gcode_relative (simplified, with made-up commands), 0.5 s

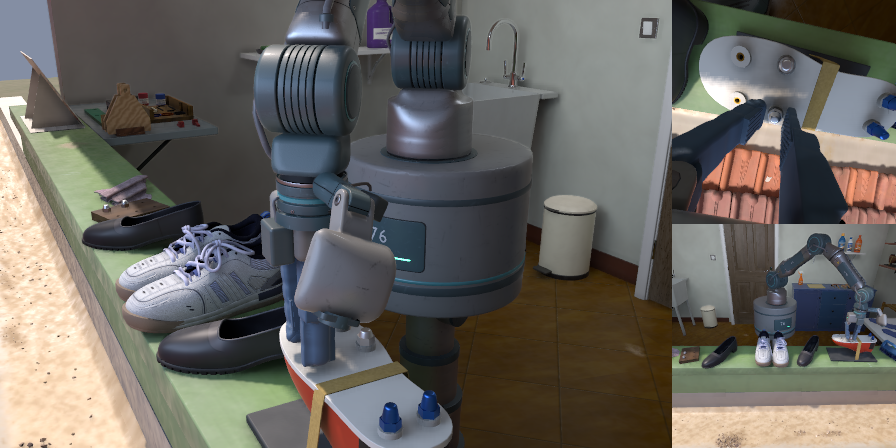R 625 228 146, -1 -1 -100, 49 87 -1, 24. Base. Camera 1060 598 470, -74 -59 -33, -62 79 -1

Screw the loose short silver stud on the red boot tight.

G91 G1 X-12.2 Y-1.3 Z0.8 A0.6 B0.1 C63.8 S23.8
